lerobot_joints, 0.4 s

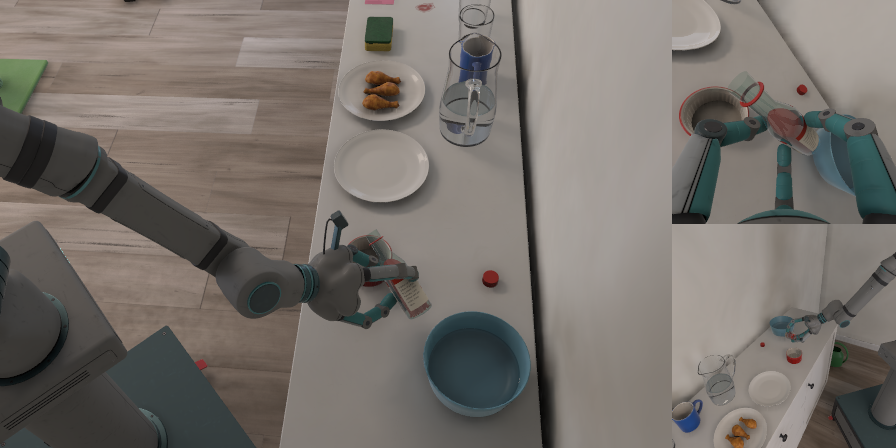R joints 31 2 34 114 -32 -26 104, 568 -325 890, 78 -20 -60, -20 -98 7, 50, tips 0 -33 177, 37 21 179, -25 15 177. Camera 190 -746 1868, 32 48 -81, 78 -62 -7
{"j1.pos": 31.4, "j2.pos": 2.1, "j3.pos": 34.1, "j4.pos": 114.0, "j5.pos": -32.2, "j6.pos": -25.8, "j7.pos": 104.4, "grip.pos": 27, "thumb_x.pos": 0.0, "thumb_y.pos": -32.8, "thumb_z.pos": 177.3, "index_x.pos": 37.1, "index_y.pos": 20.5, "index_z.pos": 178.9, "middle_x.pos": -24.7, "middle_y.pos": 14.8, "middle_z.pos": 176.9}

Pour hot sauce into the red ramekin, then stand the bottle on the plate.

{"j1.pos": 31.9, "j2.pos": 4.0, "j3.pos": 33.8, "j4.pos": 113.0, "j5.pos": -35.9, "j6.pos": -25.7, "j7.pos": 104.7, "grip.pos": 19, "thumb_x.pos": 1.0, "thumb_y.pos": -25.9, "thumb_z.pos": 174.1, "index_x.pos": 19.1, "index_y.pos": 6.5, "index_z.pos": 169.9, "middle_x.pos": -18.5, "middle_y.pos": 19.2, "middle_z.pos": 175.4}
